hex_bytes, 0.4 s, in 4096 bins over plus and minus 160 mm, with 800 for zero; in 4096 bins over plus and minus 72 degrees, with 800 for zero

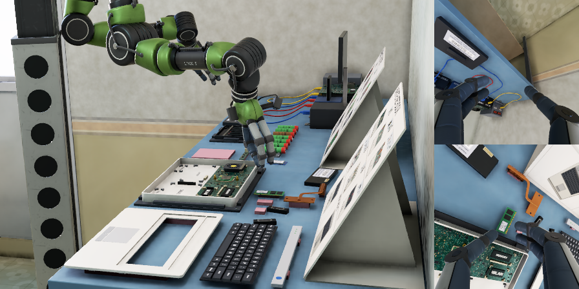R 89 419 1443, 25 94 -23, 30 -31 -90, 28, tips 0 -23 146, 12 22 147, -12 22 147. L -38 366 2298, 48 84 25, -52 4 85, 59, tips 0 39 146, 12 -37 147, -12 -37 147. Base. Camera 503, -1 26 97, 100 3 0

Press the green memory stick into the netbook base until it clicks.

85A87894A9196E9A79C648008008008008008008008008008007FC7FF800800800872800800800800800800800800800800800800
